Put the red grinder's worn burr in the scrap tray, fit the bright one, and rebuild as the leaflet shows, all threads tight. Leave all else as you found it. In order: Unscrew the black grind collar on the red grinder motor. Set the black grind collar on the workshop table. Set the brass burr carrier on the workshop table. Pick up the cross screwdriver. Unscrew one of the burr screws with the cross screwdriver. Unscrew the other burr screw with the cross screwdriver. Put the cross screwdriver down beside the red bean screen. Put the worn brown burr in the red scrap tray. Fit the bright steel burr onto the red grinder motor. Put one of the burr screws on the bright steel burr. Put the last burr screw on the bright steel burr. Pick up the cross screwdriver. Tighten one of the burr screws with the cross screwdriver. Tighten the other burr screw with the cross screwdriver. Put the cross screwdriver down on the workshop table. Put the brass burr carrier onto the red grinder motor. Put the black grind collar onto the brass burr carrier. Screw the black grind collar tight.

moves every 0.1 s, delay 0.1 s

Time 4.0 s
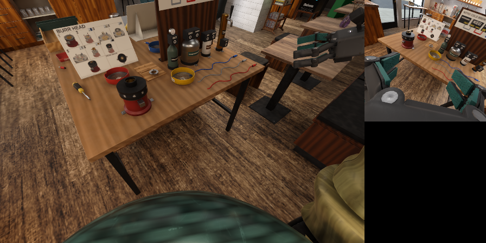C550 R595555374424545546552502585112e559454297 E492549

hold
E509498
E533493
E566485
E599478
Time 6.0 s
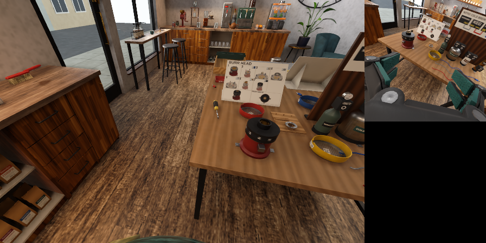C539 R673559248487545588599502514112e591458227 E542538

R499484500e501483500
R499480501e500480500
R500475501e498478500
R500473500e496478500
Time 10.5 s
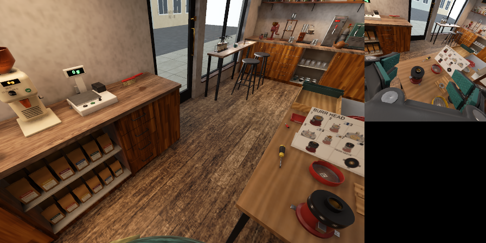C539 R673560249487545588599502514112e591458224 E542538

B503500583
B503500584
R499499501 B503500584
B503500584
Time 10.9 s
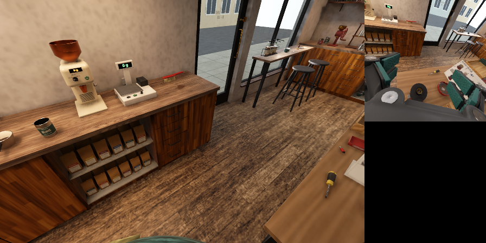C539 R673560249487545588599502514112e591458224 E542538

B503500583
B503500582
B503500579
B503500576
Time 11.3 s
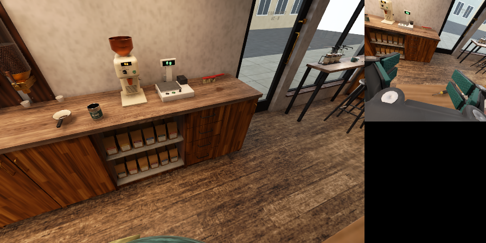C539 R673560249487545588599502514112e591458224 E542538

B503500573
B502500570
B502500565
R499499499 B503500559
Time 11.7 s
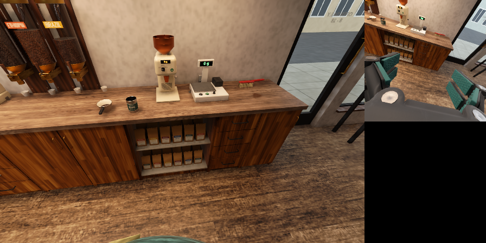C539 R673560249487545588599502514112e591458225 E542538

B502500554
R500500499 B502500549
B502500542
B501500536
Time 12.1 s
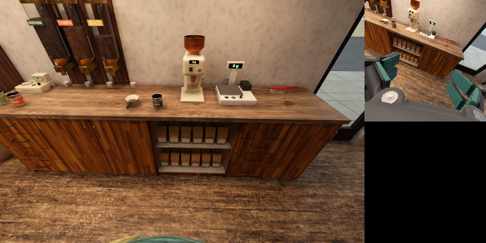C539 R673560249487545588599502514112e591458227 E542538

B501500529
R499499498 B501500522
B501500514
R500500498 B500500507
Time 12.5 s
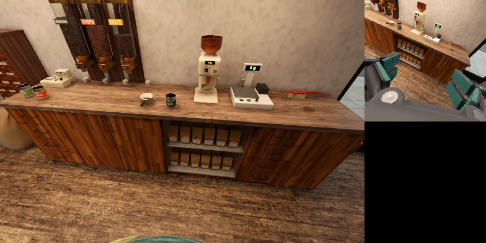C539 R673559249487545588599502514112e591458227 E542538

B501500502
B505500499
B509500497
B513500495
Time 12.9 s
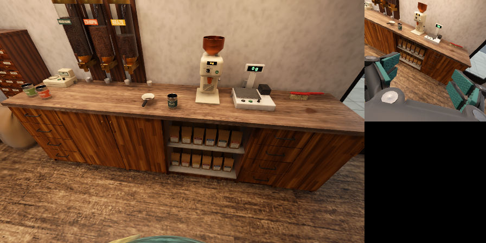C538 R673559248487545588599501514112e591458227 E542538

B518500494
B523500493
B527500492
B532500491
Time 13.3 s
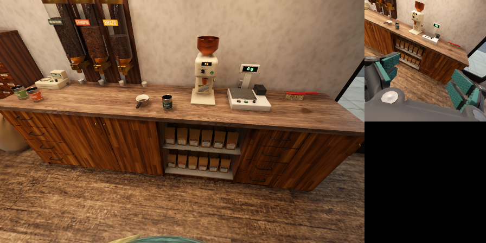C538 R673559248487545588599502514112e590458226 E542538

B536500490
B540500488
B544499486
B547499485
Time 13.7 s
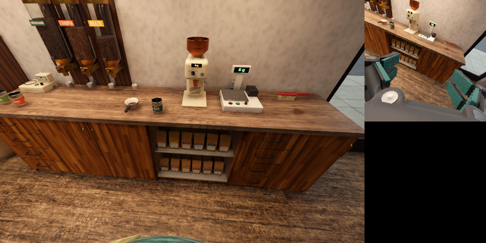C539 R673559248487545588599502514112e590458226 E542538

B551499486
B554499485
B557499483
B561499482
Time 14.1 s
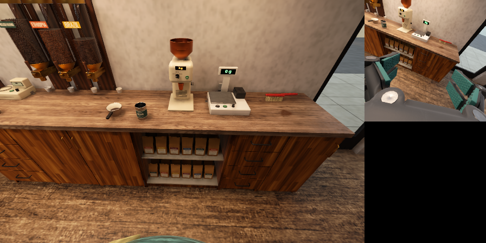C539 R673559248487545588599502514112e591458227 E542538

B563499482
B565499481
B567499480
B570499479
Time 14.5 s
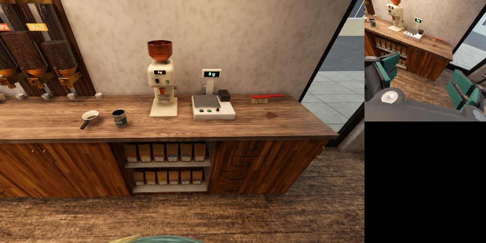C539 R673560248487545588599502514112e591458227 E542538

R500500500 B571499478
B572498478
B573498478
B574498479
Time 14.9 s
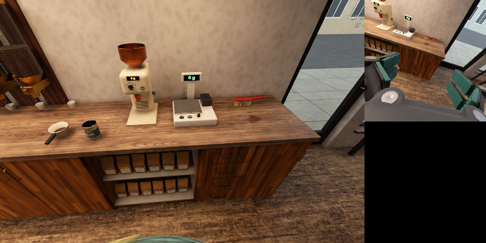C539 R673560248487545588599502514112e591458227 E542538

B574498479
B574499479
B575499479
B574498477
